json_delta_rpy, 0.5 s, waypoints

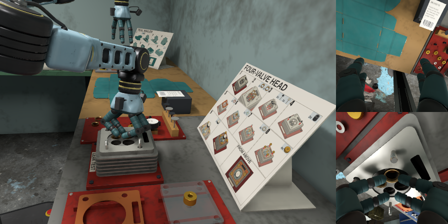R 350 -370 877, -17 -13 -98, 61 -79 0, 19, tips 19 -17 109, 19 18 110, -19 13 107, -19 -12 107. L 517 134 1090, 0 0 -100, 0 -100 0, 112, tips 19 66 131, 19 -66 131, -19 -66 131, -19 66 131. Base. Camera 155 -934 1213, 47 80 -38, 87 -48 7

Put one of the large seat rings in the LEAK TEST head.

{"right": {"position": {"x": 0.5, "y": 0.9, "z": 0.1}, "grip": 0.26, "thumb": {"thumb_x": 0.0, "thumb_y": -5.1, "thumb_z": 0.0}, "index": {"index_x": 0.0, "index_y": 5.0, "index_z": -0.1}, "middle": {"middle_x": 0.0, "middle_y": 6.2, "middle_z": 0.0}, "ring": {"ring_x": 0.0, "ring_y": -6.2, "ring_z": 0.0}}, "left": {"position": {"x": 0.1, "y": 0.5, "z": -0.1}}}
